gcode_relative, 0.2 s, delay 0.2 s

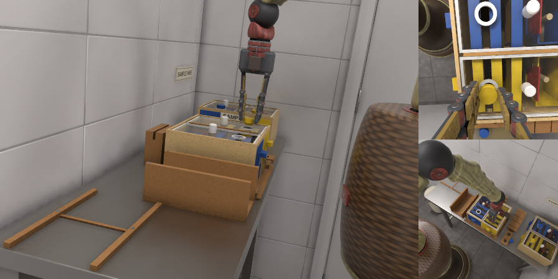R 425 -337 159, 0 0 -100, 99 -11 0, 30. Base. Camera 384 802 349, 13 -96 -24, -98 -15 11

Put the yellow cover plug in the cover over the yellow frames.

G91 G1 X1.0 Y-0.1 Z-11.2 A0.0 B0.0 C0.0 S24.3
